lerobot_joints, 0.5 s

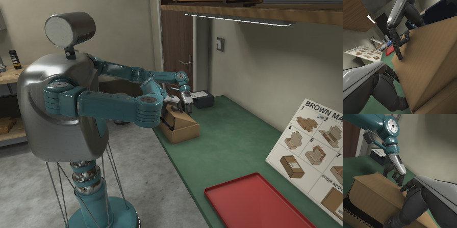R joints 87 20 -92 109 40 -74 86, 490 29 956, 3 15 -99, 98 21 6, 59, tips 15 -3 124, 15 98 126, 6 43 74. L joints 70 23 -61 58 101 -68 -54, 575 95 899, -11 -17 -98, -24 96 -14, 29, tips 15 -16 123, 15 -77 126, 6 -45 63. Torso joints 305. Base. Camera 341 -1019 1496, 12 88 -46, 99 -16 -5
{"right_j1.pos": 87.5, "right_j2.pos": 19.7, "right_j3.pos": -91.6, "right_j4.pos": 108.9, "right_j5.pos": 40.3, "right_j6.pos": -74.3, "right_j7.pos": 86.1, "right_grip.pos": 61, "right_thumb_x.pos": 14.8, "right_thumb_y.pos": -3.2, "right_thumb_z.pos": 124.5, "right_index_x.pos": 15.0, "right_index_y.pos": 98.1, "right_index_z.pos": 125.7, "right_middle_x.pos": 6.3, "right_middle_y.pos": 43.3, "right_middle_z.pos": 74.4, "left_j1.pos": 70.1, "left_j2.pos": 23.4, "left_j3.pos": -60.8, "left_j4.pos": 57.6, "left_j5.pos": 100.6, "left_j6.pos": -67.9, "left_j7.pos": -54.4, "left_grip.pos": 30, "left_thumb_x.pos": 15.2, "left_thumb_y.pos": -16.5, "left_thumb_z.pos": 123.2, "left_index_x.pos": 15.0, "left_index_y.pos": -76.7, "left_index_z.pos": 125.8, "left_middle_x.pos": 6.2, "left_middle_y.pos": -44.8, "left_middle_z.pos": 62.6, "t1.pos": 305.3, "forward.pos": 0.0, "left.pos": 0.0, "turn_left.pos": 0.0}

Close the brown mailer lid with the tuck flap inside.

{"right_j1.pos": 86.3, "right_j2.pos": 21.2, "right_j3.pos": -92.5, "right_j4.pos": 109.9, "right_j5.pos": 38.2, "right_j6.pos": -71.4, "right_j7.pos": 84.7, "right_grip.pos": 45, "right_thumb_x.pos": 15.8, "right_thumb_y.pos": 3.6, "right_thumb_z.pos": 126.0, "right_index_x.pos": 15.1, "right_index_y.pos": 96.8, "right_index_z.pos": 126.2, "right_middle_x.pos": 6.1, "right_middle_y.pos": 43.8, "right_middle_z.pos": 74.8, "left_j1.pos": 70.2, "left_j2.pos": 23.2, "left_j3.pos": -60.9, "left_j4.pos": 57.5, "left_j5.pos": 100.6, "left_j6.pos": -68.0, "left_j7.pos": -54.5, "left_grip.pos": 32, "left_thumb_x.pos": 15.4, "left_thumb_y.pos": -16.9, "left_thumb_z.pos": 123.2, "left_index_x.pos": 15.8, "left_index_y.pos": -78.7, "left_index_z.pos": 125.7, "left_middle_x.pos": 6.2, "left_middle_y.pos": -44.8, "left_middle_z.pos": 62.9, "t1.pos": 305.1, "forward.pos": 0.0, "left.pos": -0.1, "turn_left.pos": 0.0}
